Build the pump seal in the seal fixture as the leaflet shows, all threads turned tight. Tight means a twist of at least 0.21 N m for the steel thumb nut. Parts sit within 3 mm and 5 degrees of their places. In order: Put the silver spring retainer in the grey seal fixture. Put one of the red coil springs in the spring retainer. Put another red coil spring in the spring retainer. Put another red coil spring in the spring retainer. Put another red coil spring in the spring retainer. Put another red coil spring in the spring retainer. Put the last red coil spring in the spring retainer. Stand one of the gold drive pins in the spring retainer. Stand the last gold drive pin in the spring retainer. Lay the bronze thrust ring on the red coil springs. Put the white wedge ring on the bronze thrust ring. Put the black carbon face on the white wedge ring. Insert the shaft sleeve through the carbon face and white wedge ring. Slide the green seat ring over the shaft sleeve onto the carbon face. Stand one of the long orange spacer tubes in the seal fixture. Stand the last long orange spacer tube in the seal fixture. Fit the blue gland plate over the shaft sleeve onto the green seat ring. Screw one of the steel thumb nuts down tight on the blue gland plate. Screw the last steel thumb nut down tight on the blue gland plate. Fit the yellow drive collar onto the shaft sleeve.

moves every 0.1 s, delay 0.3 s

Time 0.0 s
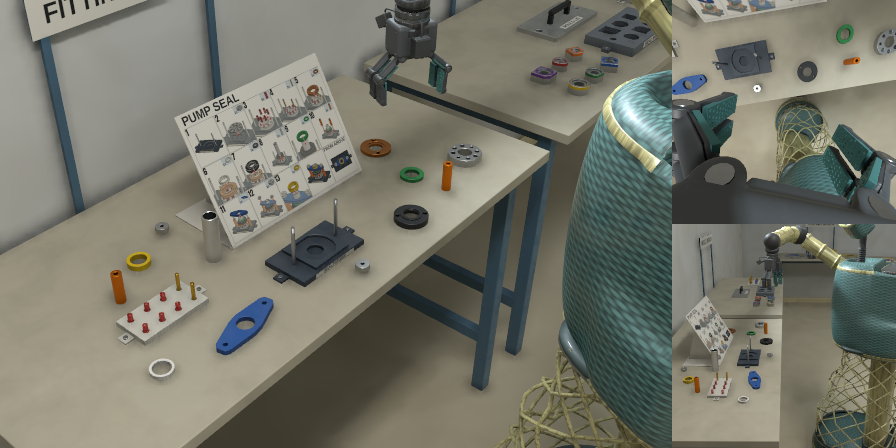C536 R537687617500600500591500541112e638631682

hold
B500500502
B499500509
B498500518
B498500526
R499500498 B497500534
B496500542
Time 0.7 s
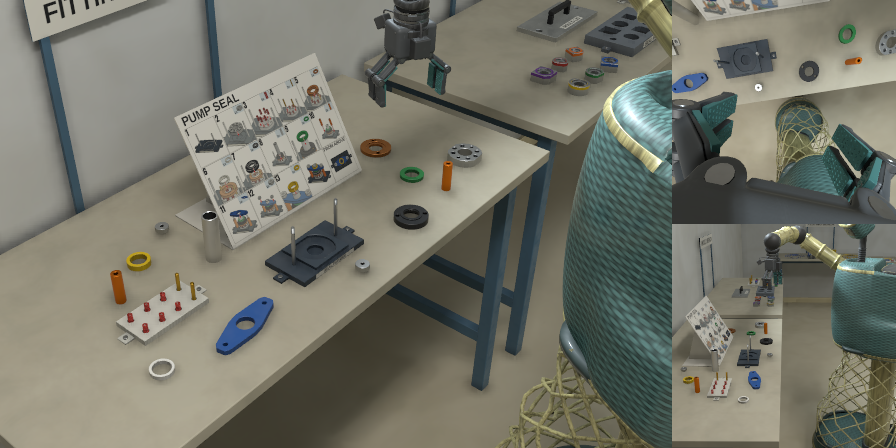C536 R536687615500600500591500542112e637631682

B496500550
B495500556
B494500562
R500500499 B494500568
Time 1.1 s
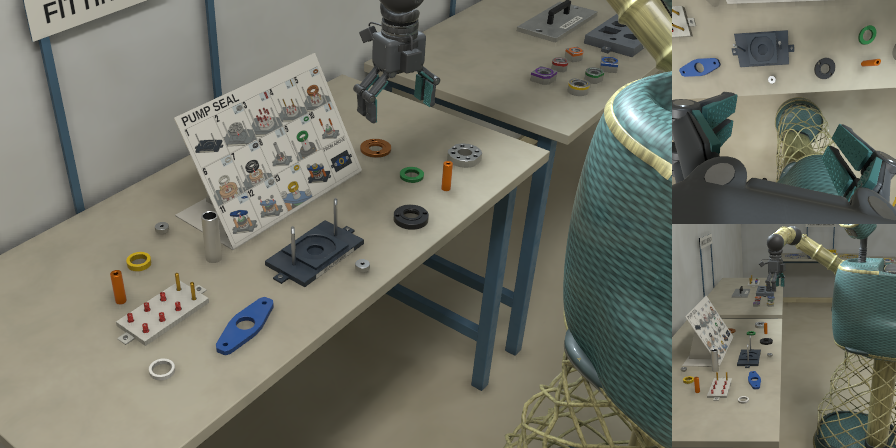C536 R530687600500600500585500552112e624631678

B494500572
B493500575
B493499578
B493499581
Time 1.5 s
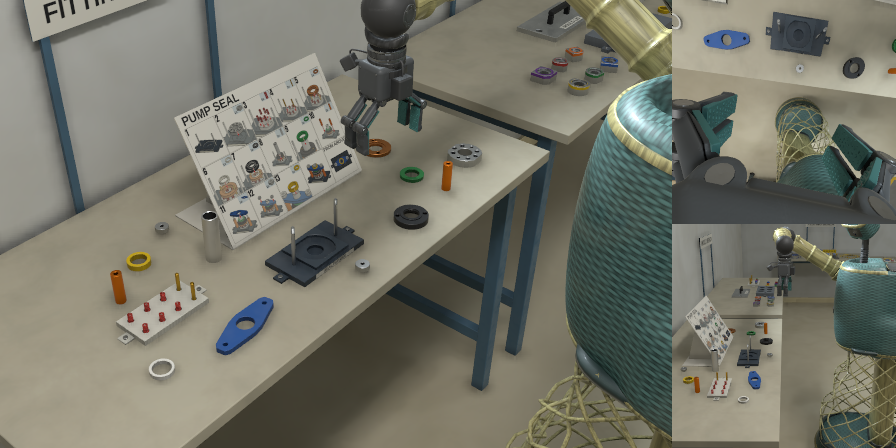C536 R524687573500600500573500568112e601631669

B493499581
B492499580
B492499580
B493499577
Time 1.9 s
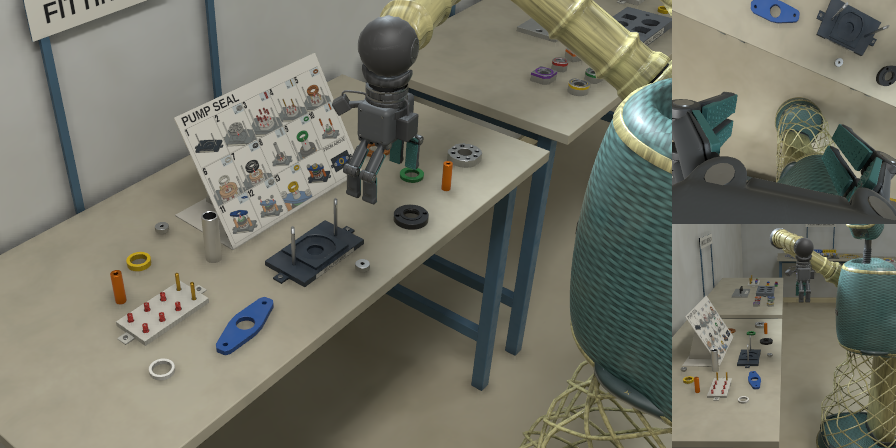C536 R523688538500600500555500584112e576631650

B494500574
B494500570
B494500565
B494500561
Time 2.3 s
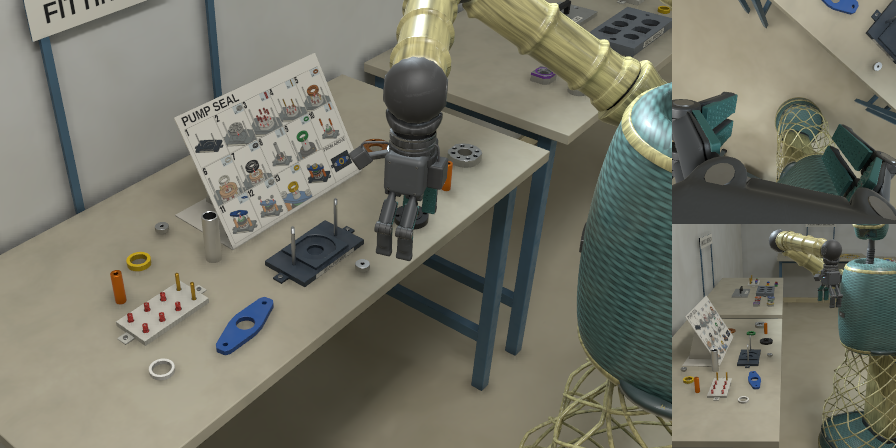C536 R533688501500600500530500595112e552631619

B495500555
B496500547
B496500540
R500500501 B497500532
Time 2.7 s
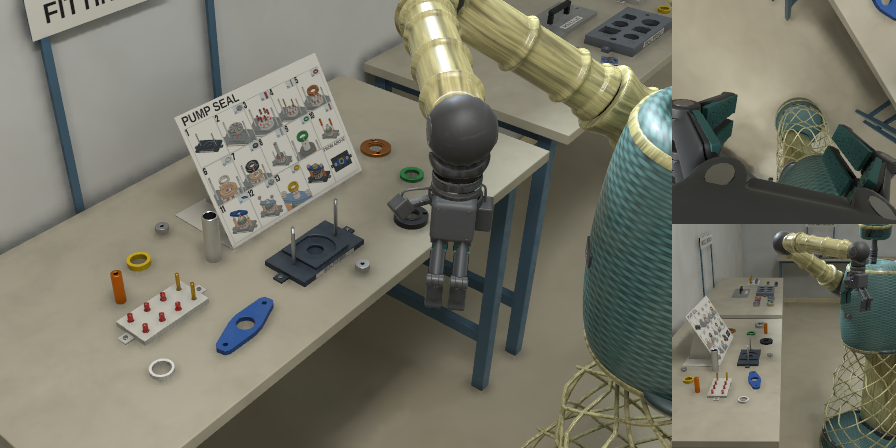C536 R546688477500600500512500599112e542631597

R500499501 B498500525
B499500516
R499500501 B499500507
hold
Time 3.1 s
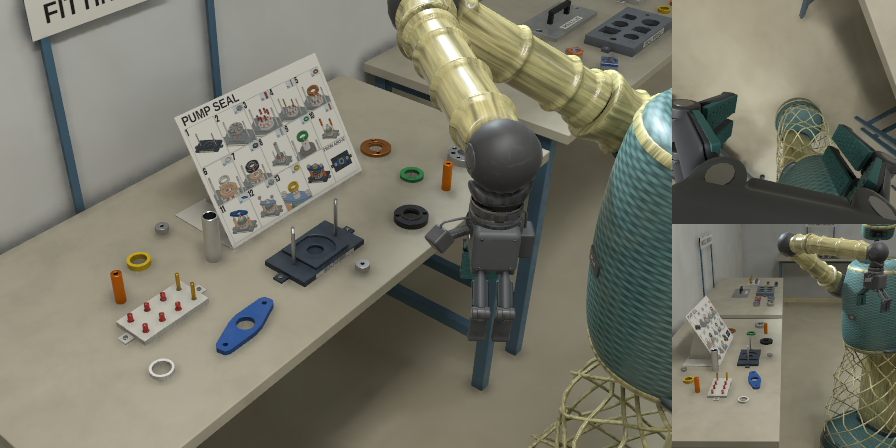C536 R554687465500600500502500600112e538631584

hold
hold
hold
R499501506500502500477
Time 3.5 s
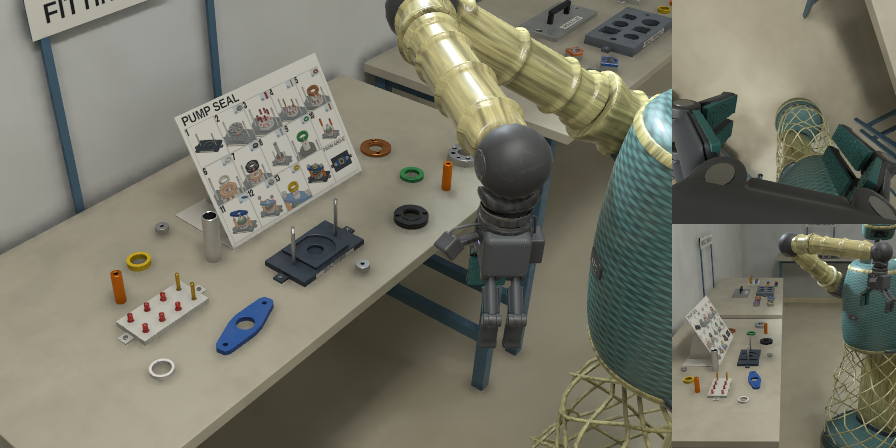C536 R555687464500600500500500600112e537631583

R497503515500504500500
R494507528500507500500
R491511539500510500500
R491514547500512500500
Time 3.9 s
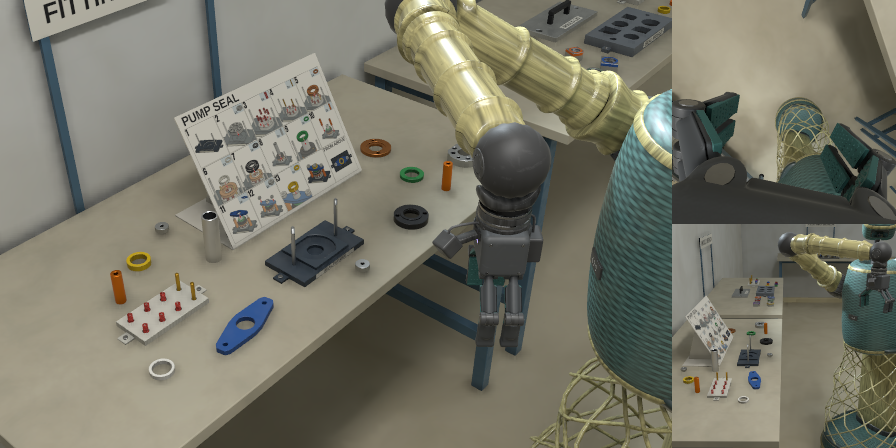C536 R555688466500600500503500600101e537631584

R491515550500513500500
R491515551500513500500
R492516551500513499500
R493516552501513499500
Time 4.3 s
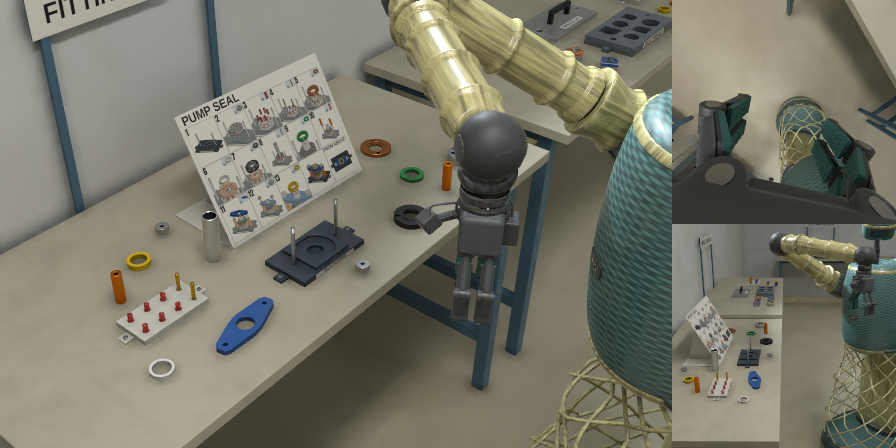C536 R550694486499600500521500598089e536631606

R493516552501513500500
R494516552501513500500
R495516551501513500500
R496516552501513500500
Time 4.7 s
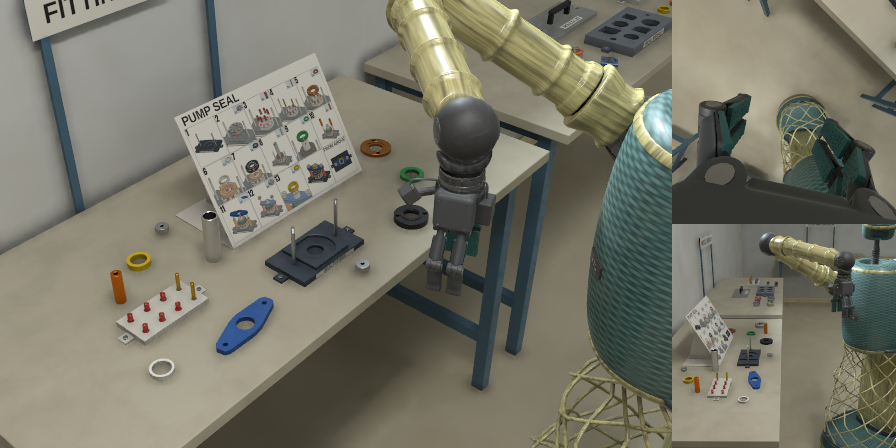C536 R547701507500600500538500593089e538633623

R497516552500513500500
R498515551500513500500
R498516551501513500500
R499516552501514500500
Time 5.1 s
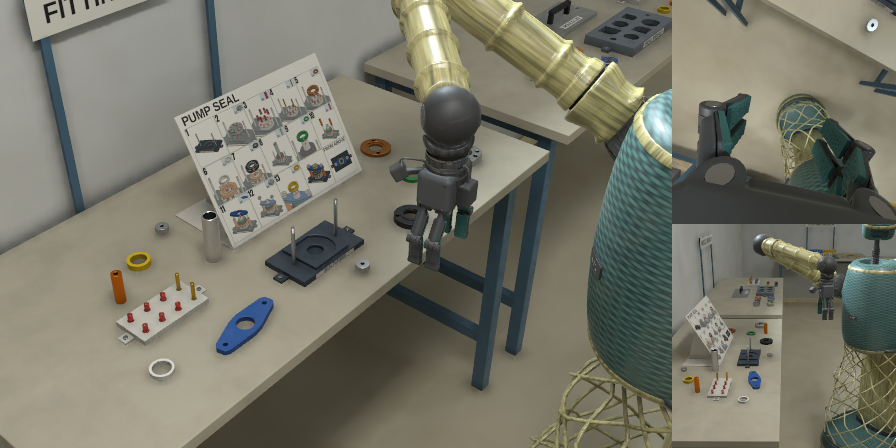C536 R545709533500600499558501582089e546638653

R500516552501513500500e527518548
R501516552501513500500e529521547
R502517551501513499500
R503516551501513499500
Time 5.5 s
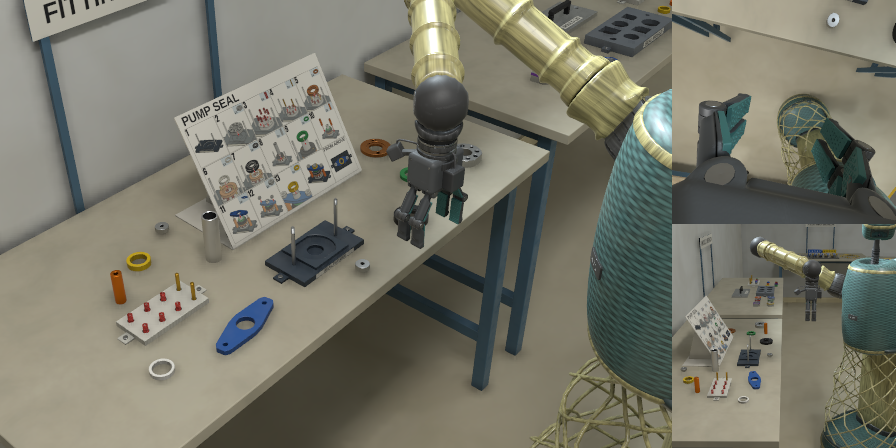C536 R544716556499600499573501568089e558645675

R504516552501513500500
R505516552501513500500
R505516552501513500500e544530541
R506516551501514500500
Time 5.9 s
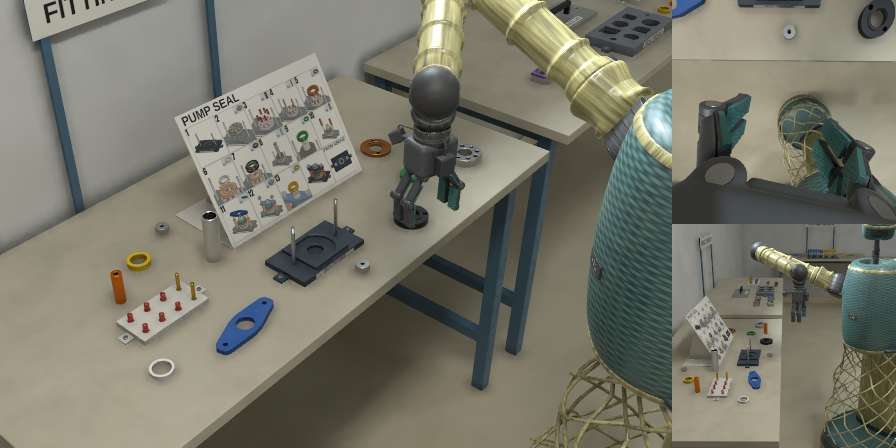C536 R545723576500600499584500554089e569652690

R507517552501514500500
R508516551501513500500
R509516551501513500500
R510516551501513500500
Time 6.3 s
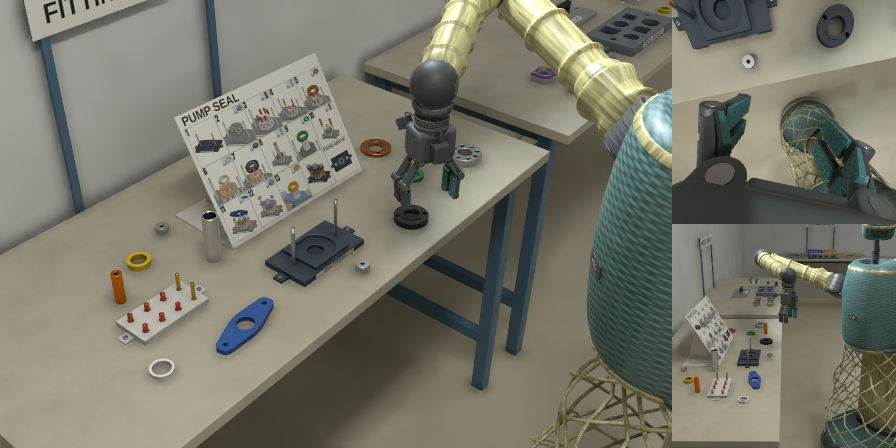C536 R547730599500600499594500535089e590665709

R511516551501513500500
R511516552501513500500
R512516551501513500500
R513516551501514500500
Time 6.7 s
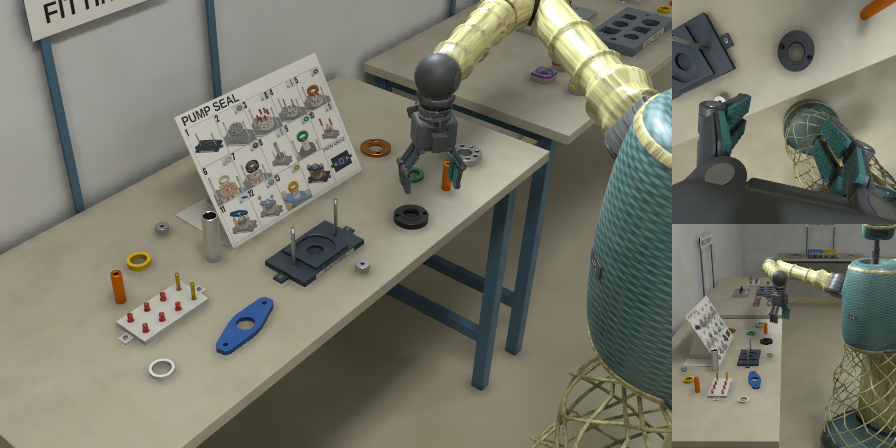C536 R552739625500600499599500513089e621685724

R514516551502514500500
R515516550502513500500
R516516550501513500500e552531494
R516516550501513500500
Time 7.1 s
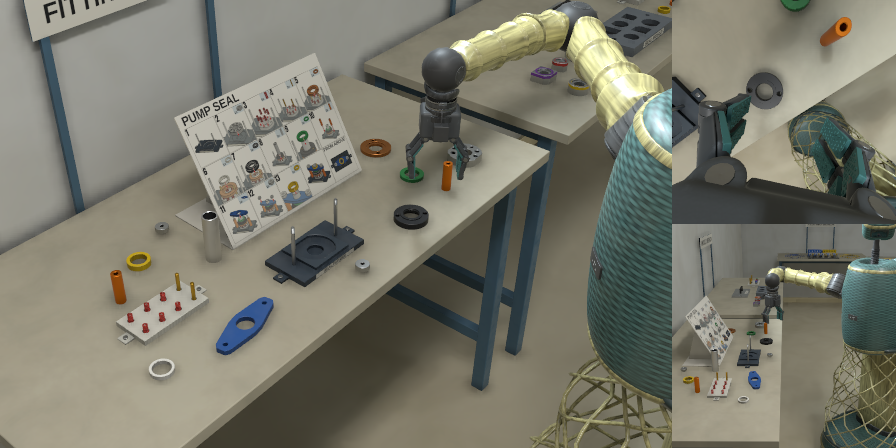C536 R557745644500600499600500495089e640699727

R518516550501513499500
R518516550501514499500
R519516550501514500500
R519516549501513500500
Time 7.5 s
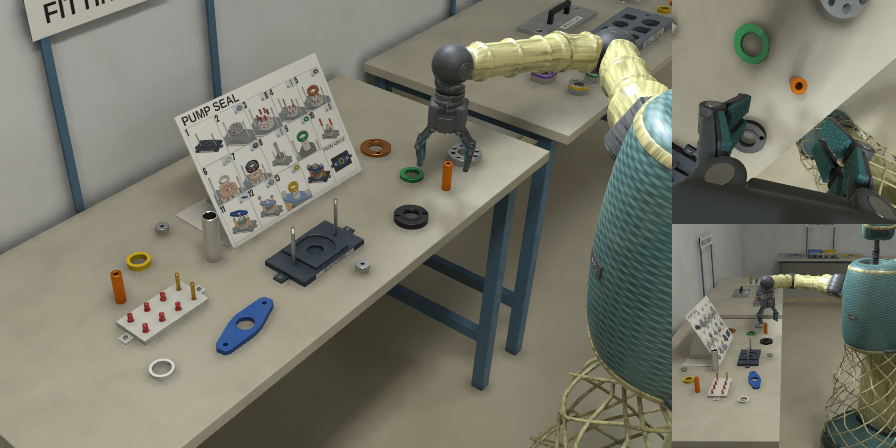C536 R564753666500600499597500475089e665714725

R520516548501513500500
R519515546502512500500
R519514542502511500500
R516512535501510500500
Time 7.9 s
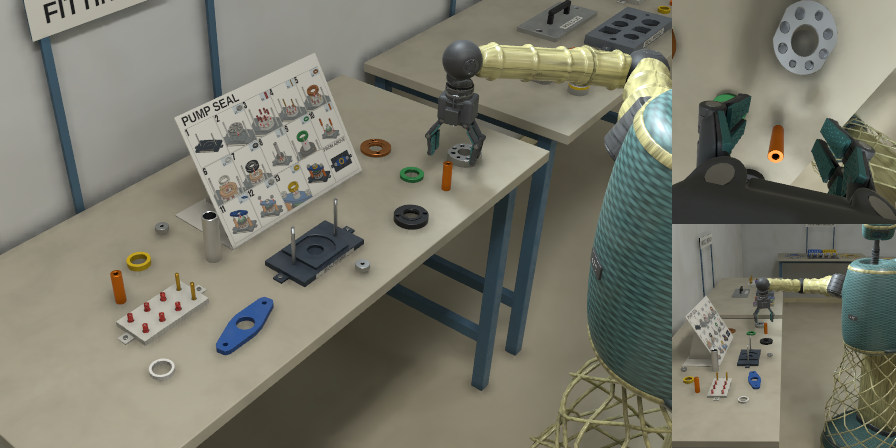C536 R572760688500600498590499456089e684725719

R512509527501508500500
R507506518501505499500
R504504510
R502502504501501500500
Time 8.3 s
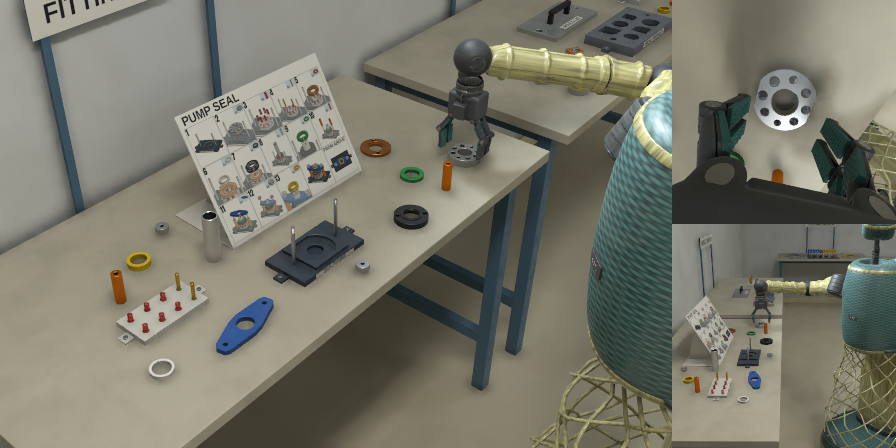C536 R581767706499600499581500441089e699731712

hold
hold
hold
hold
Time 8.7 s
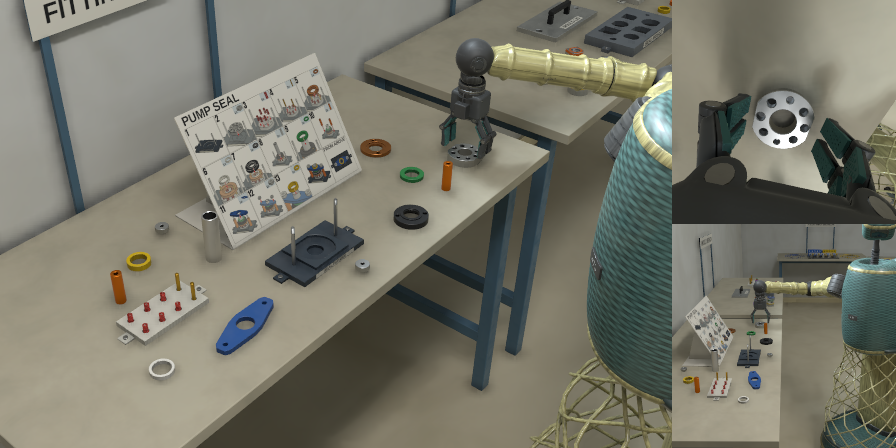C536 R582768709500600500579500439089e700732712

hold
R499499499
hold
R499499499
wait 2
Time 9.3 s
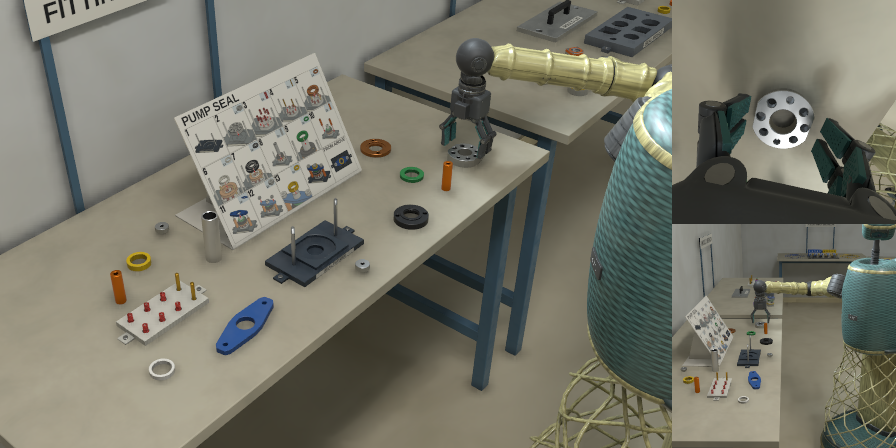C536 R582768709500600500579500439089e700732712

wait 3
R500503499
R500506499
R501508500
R501509500
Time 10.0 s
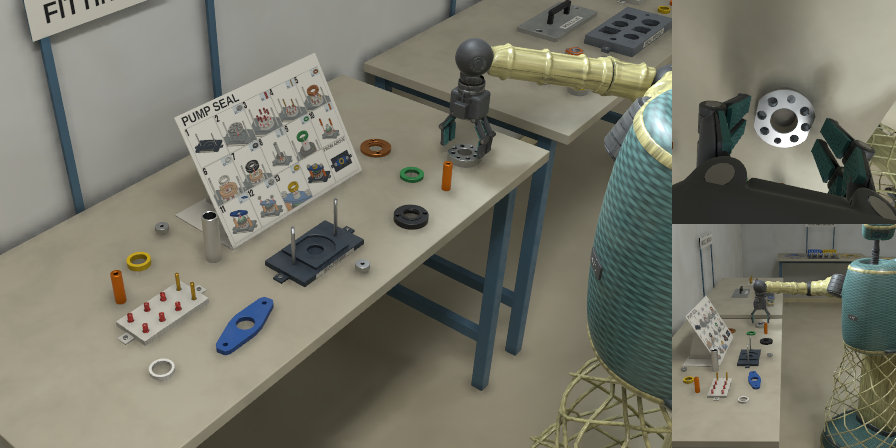C536 R581768708500600500579500439089e700731712

R500506499
R499503499
hold
R500500500
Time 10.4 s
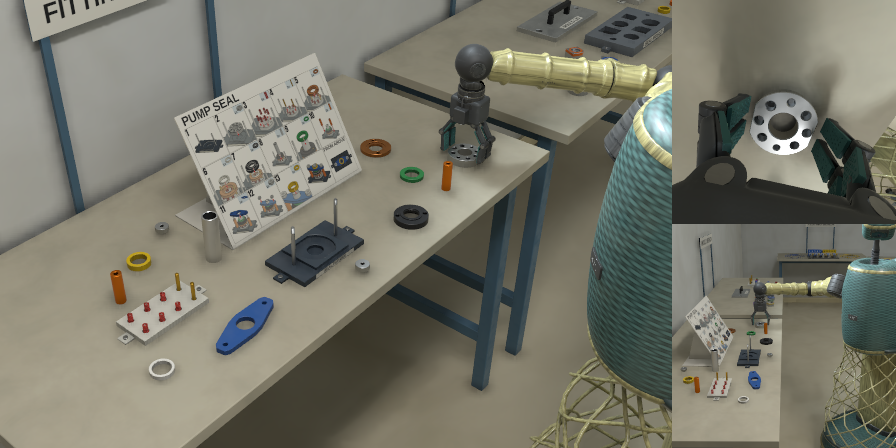C536 R582772708500600500579500439089e701732712

hold
hold
R500499499500500500480
hold
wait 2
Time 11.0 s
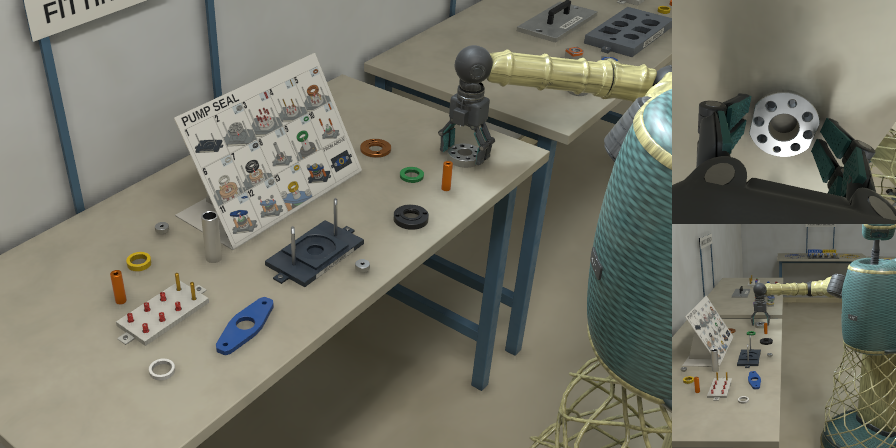C536 R581773709500600500579500439089e701732712

hold
hold
R500494499500500500490
R499486498
R494472493
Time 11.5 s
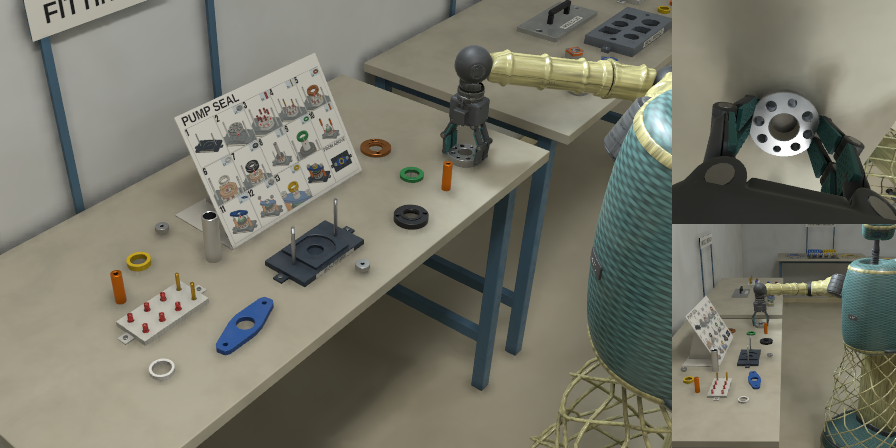C536 R581772708500600500579500439076e701732712

R488461487e485480512
R480460477500500500500e476472517
R473463468
R469470464
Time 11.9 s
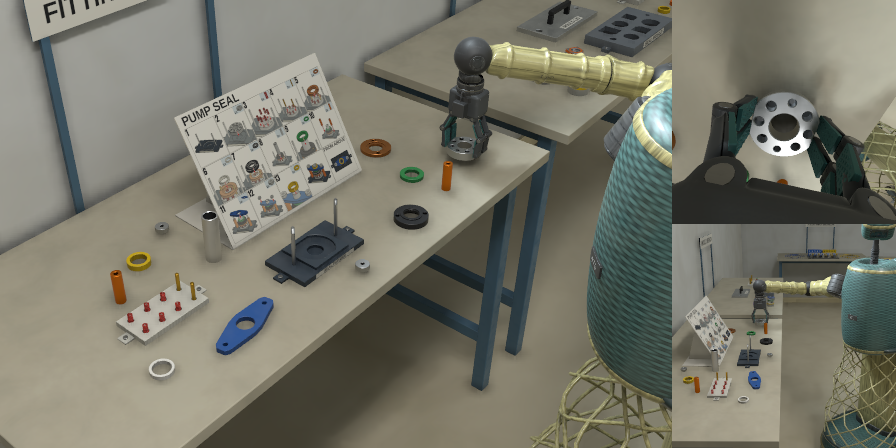C536 R580765707500600500579500439076e699731713

R466474461
R465479459
R464482459
R464485459500501501500
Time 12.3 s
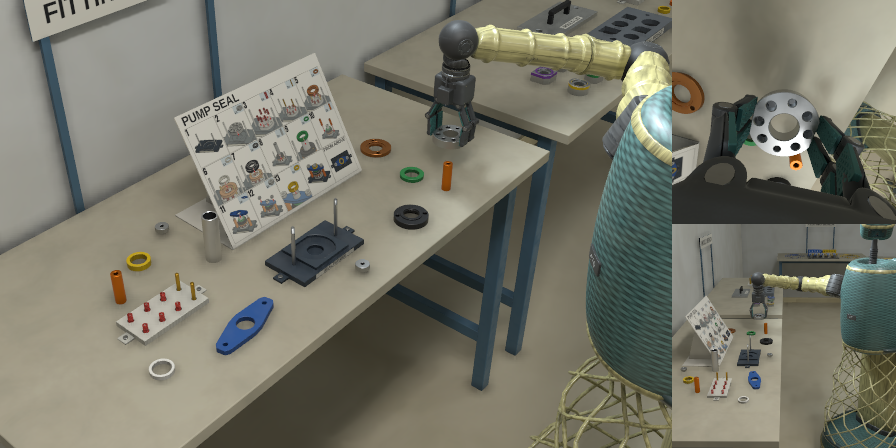C536 R568752695500600500579500439076e684721720

R464486460
R465486461
R464486461
R464486461
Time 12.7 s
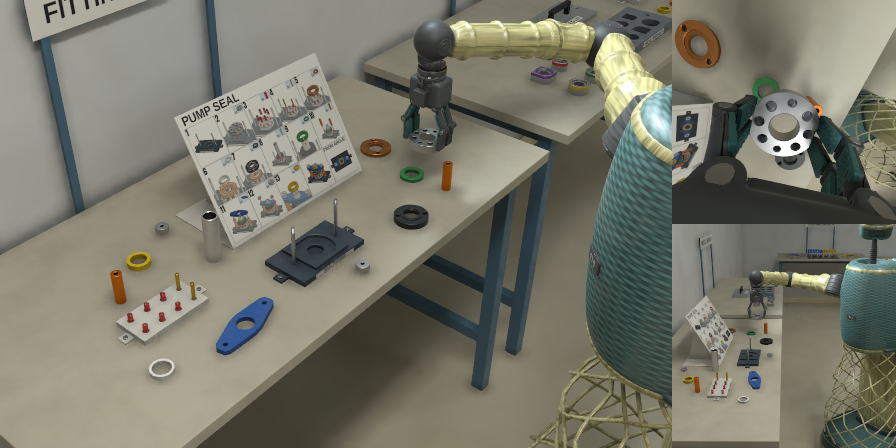C536 R551744675500600500578500438076e656707727

R464487463
R464487464499501500500
R464487465
R464487466
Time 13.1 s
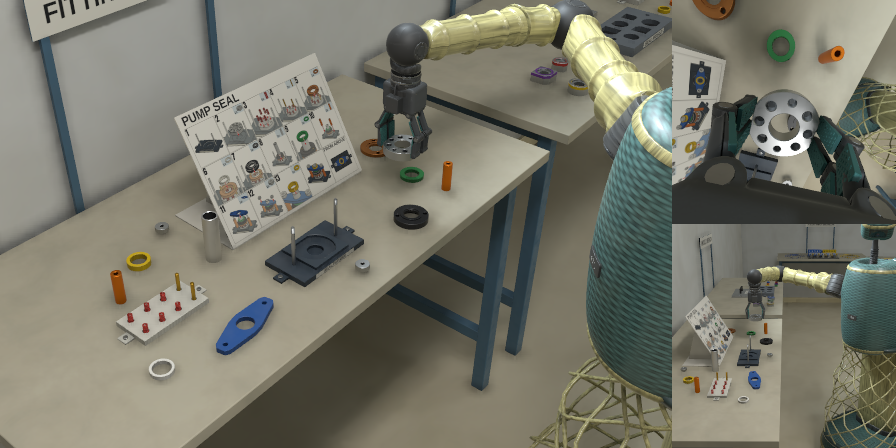C536 R537739660500600500578500438076e638698727

R464487465
R464486461500501501500
R465487460
R464492459
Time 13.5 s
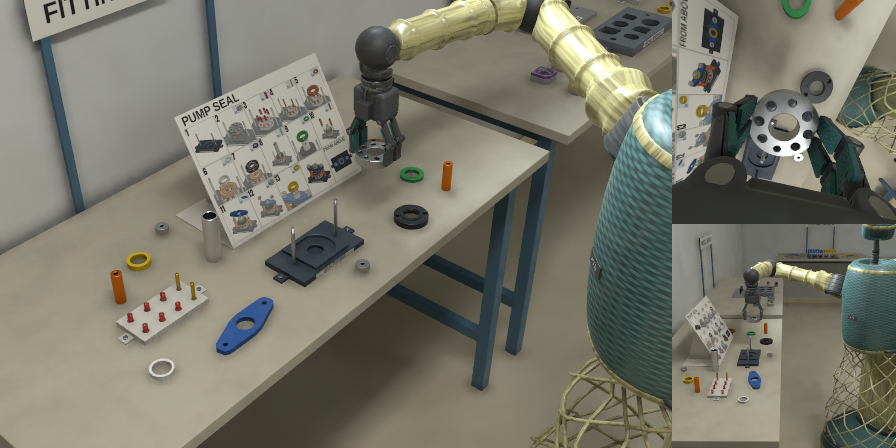C536 R522734644501600499578499437076e615686723

R464499461
R466512466
R470523470
R477534476500501501500
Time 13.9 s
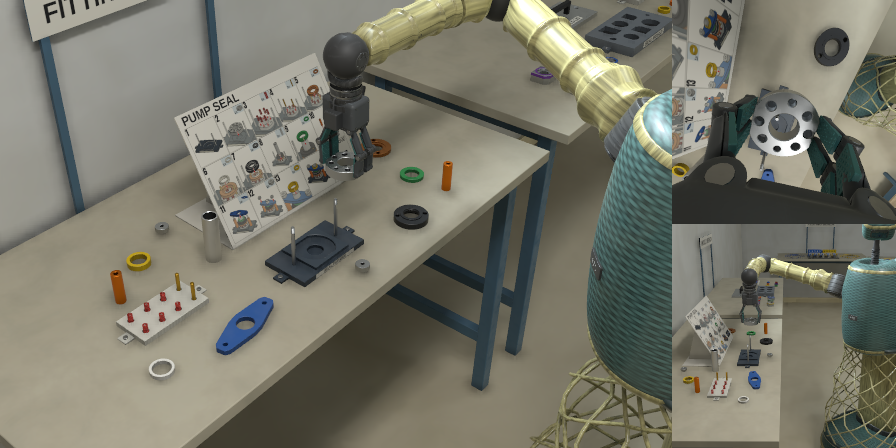C536 R506731626501600500577500437076e593675713

R483541482
R489543488
R493541493e487517495
R497535498e493516499
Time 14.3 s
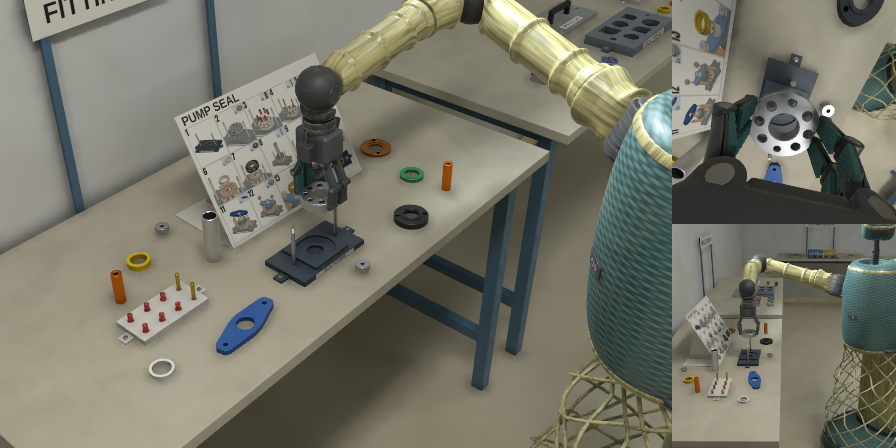C536 R494746613500600500577500436076e574673701

R500527500
R501518500
R500509500
R500503500
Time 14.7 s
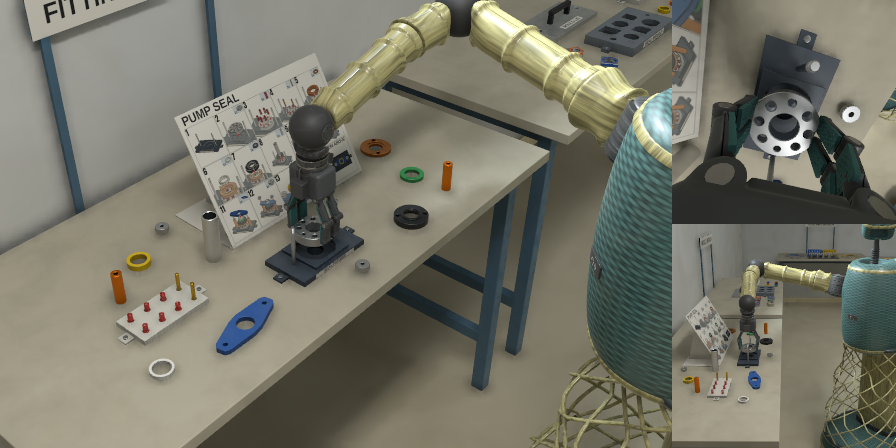C536 R492761611500600500577500436076e570678700

hold
hold
hold
hold
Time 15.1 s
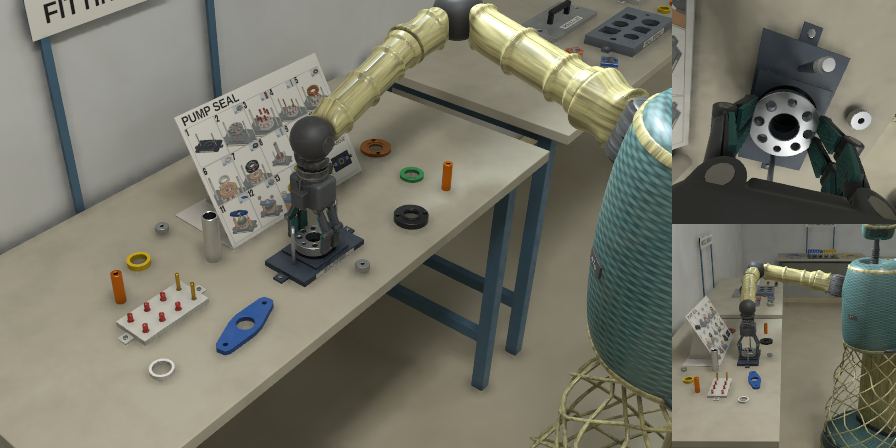C536 R492765611500600500577500436076e569680699

hold
hold
hold
R501497499
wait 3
R501499500
R502501500
R503502500
R502502500
R501502499
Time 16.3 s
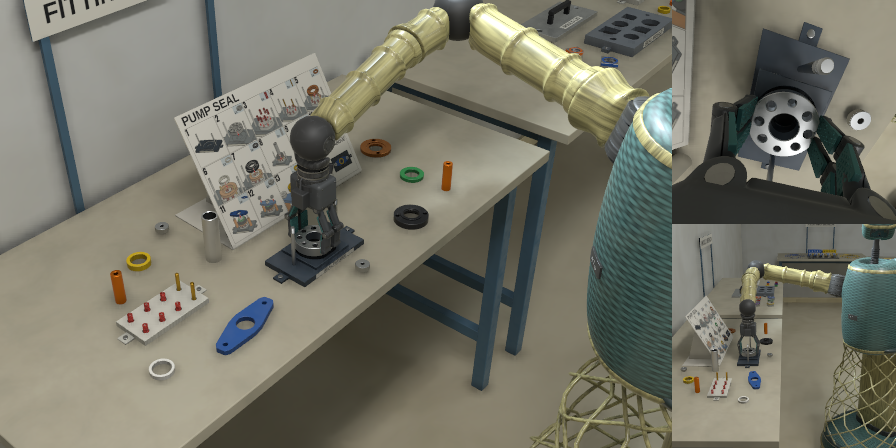C536 R492766611500600500577500436076e569680700

R500502499
R500502499
R500502499
R501500499
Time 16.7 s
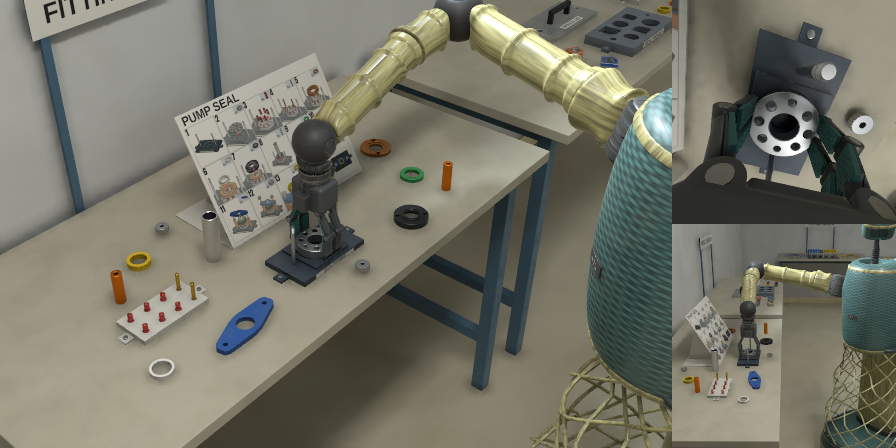C536 R493768611500600500577500436076e569681700

R501499500
hold
hold
R500498499
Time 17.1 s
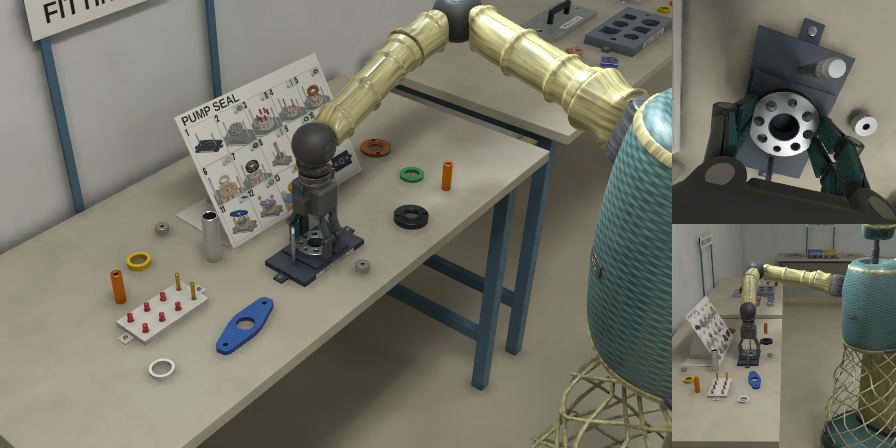C536 R493769611500600500577500436076e569682700

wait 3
R501499500500500500510
R501499500500500500507
hold
R500500499
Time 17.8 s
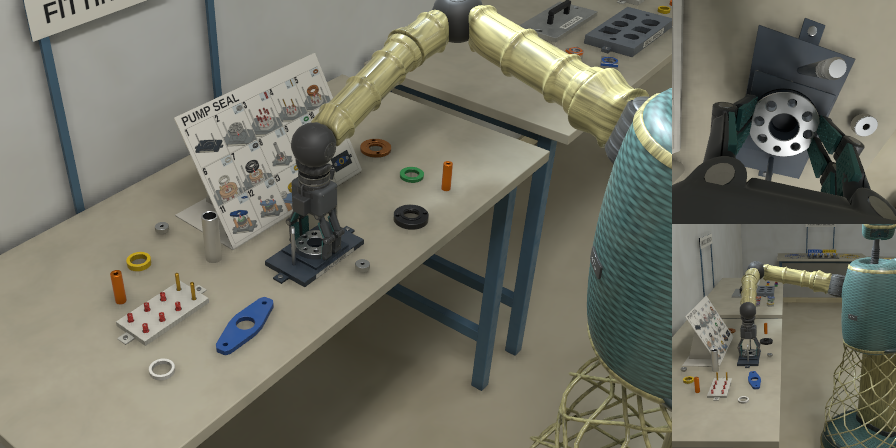C536 R493769611500600500577500436080e569681700

hold
hold
hold
hold
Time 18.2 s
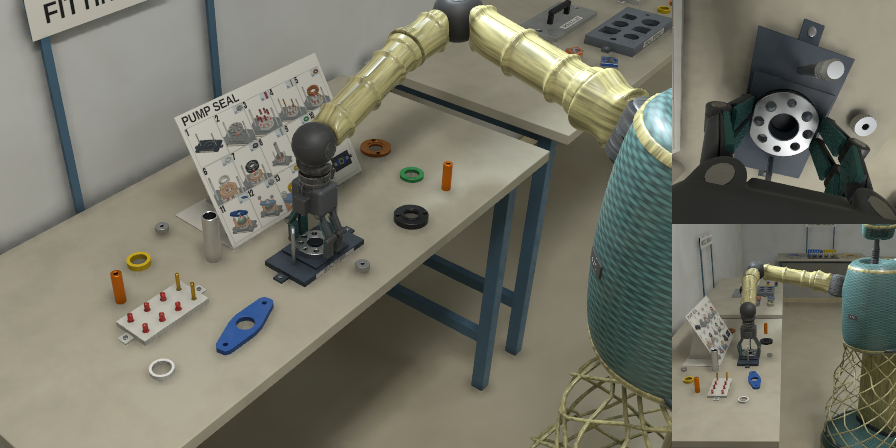C536 R493769611500600500577500436083e569681700

R500494499
R500485499
R498471498500499500500
R494459496500497500500
R485455492500493500500
R476458488500489500500
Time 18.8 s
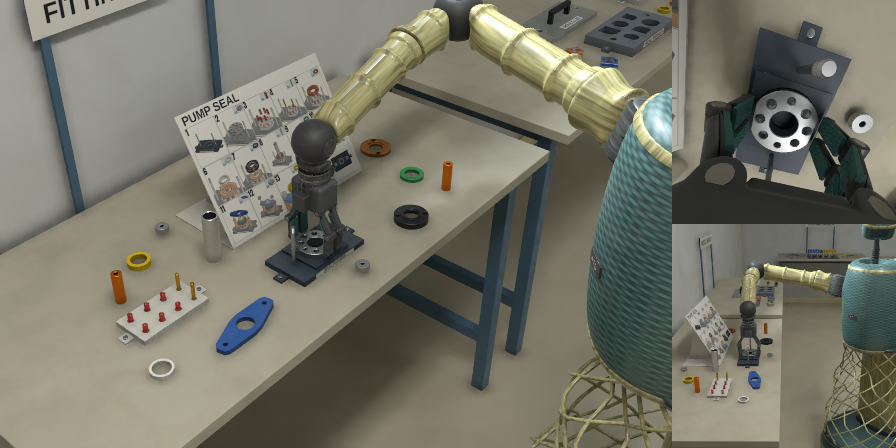C536 R493766611500600500577500436083e569680700

R468468485501485500500e478489479
R463479482501483500500e473493475
R460490480500482500500e470498472
R460497481500481500500
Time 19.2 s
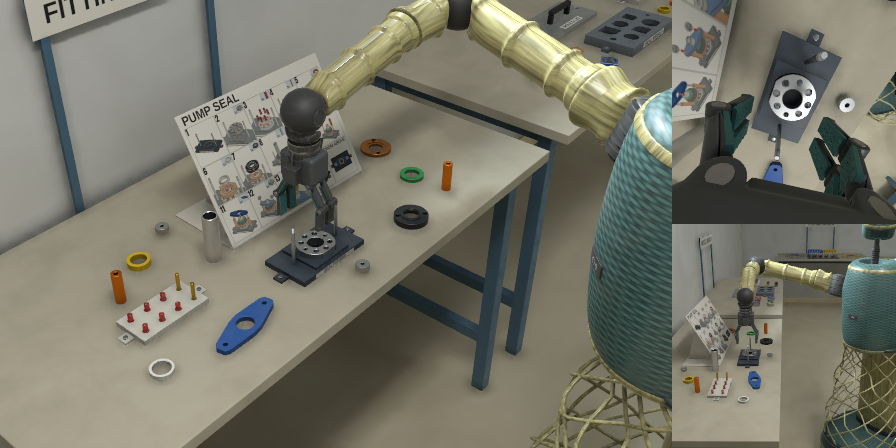C536 R485746607500600499585500447083e564672694

R460502481500481500500
R460505480500481501500
R460510480500481501500
R460511481500482501500
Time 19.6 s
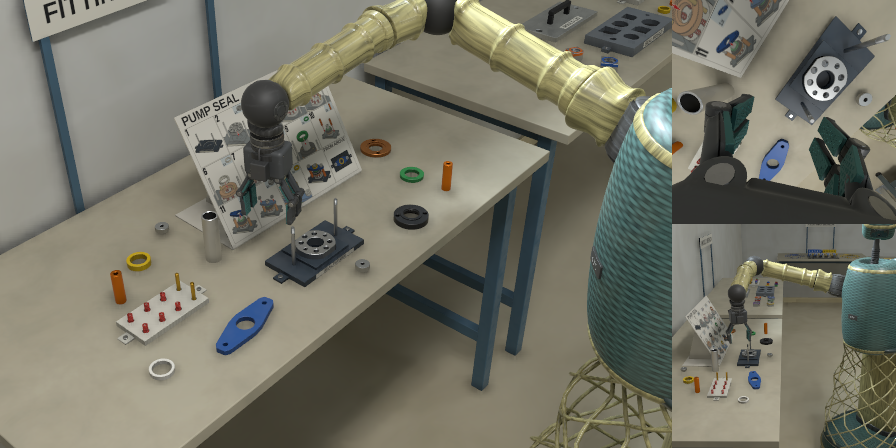C536 R469742600501600500595499469083e554671684

R460513481500482501500
R459513481500481501500
R459514481500481502500
R460514481500481502500
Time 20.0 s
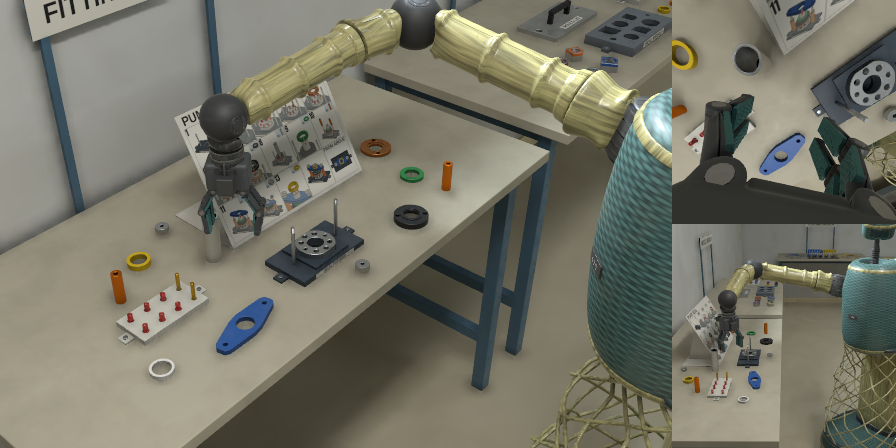C536 R449745590501600499600499501083e539675665

R461514482501482501500
R462515482501483501500
R468516484500485502500
R475515489500488502500
